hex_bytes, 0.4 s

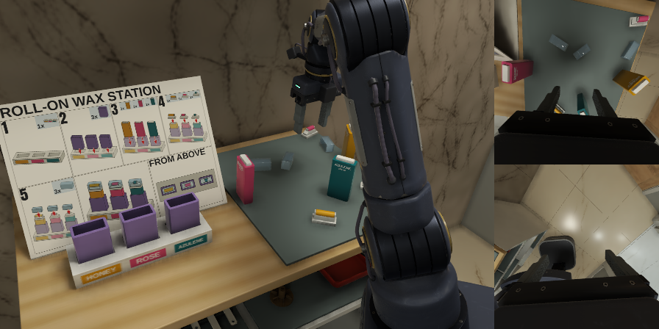R 849 339 691, 0 100 0, 96 0 -29, 110. L 161 425 845, -4 100 5, 85 0 53, 64. Base. Camera 595, 2 54 84, 100 -3 0

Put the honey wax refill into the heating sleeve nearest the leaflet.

80080080080080080000084DAE87BA7DA7A1B996C2800800800
